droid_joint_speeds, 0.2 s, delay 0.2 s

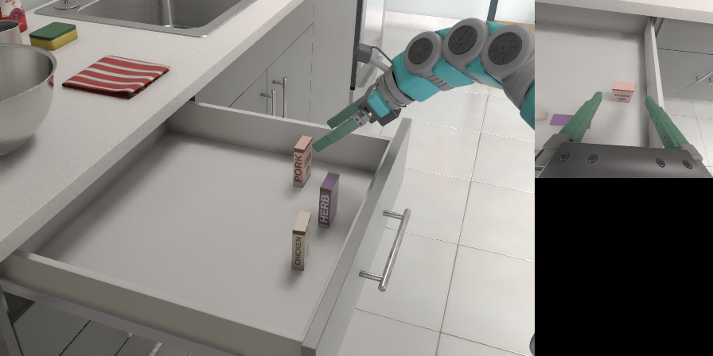R joints 4 -1 1 20 34 24 128, 543 135 881, 51 51 -69, 71 -70 0, 80. Torso joints 177. Camera -278 605 1403, 77 -33 -55, -40 -92 0

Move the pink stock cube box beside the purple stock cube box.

[-0.11, 0.03, -0.03, 0.04, 0.06, -0.08, -0.03, 0.00, 0.000]
